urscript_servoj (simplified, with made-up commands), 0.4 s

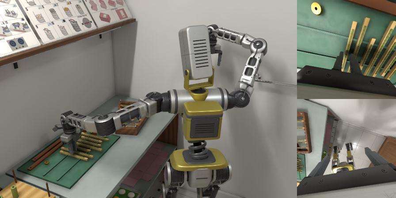R joints 153 29 -121 88 -38 99 -132, 376 -147 434, 0 0 -100, 0 -100 0, 110. L joints 97 129 -105 84 87 -80 -162, 70 676 58, 0 0 -100, 89 -47 0, 21. Torso joints 390. Base. Camera -1227 342 960, 90 -6 -42, -7 -100 -1
right: servoj([2.6772, 0.5014, -2.1089, 1.5415, -0.6593, 1.7334, -2.2958])
right: rq_move(0)
left: servoj([1.6857, 2.2521, -1.8312, 1.4708, 1.5168, -1.3927, -2.8216])
left: rq_move(207)
set_torso([0.390])
set_base([0.000, 0.000, 0.0000])

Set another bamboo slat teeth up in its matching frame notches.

left: servoj([1.6990, 2.2402, -1.8691, 1.4557, 1.5147, -1.3644, -2.8211])
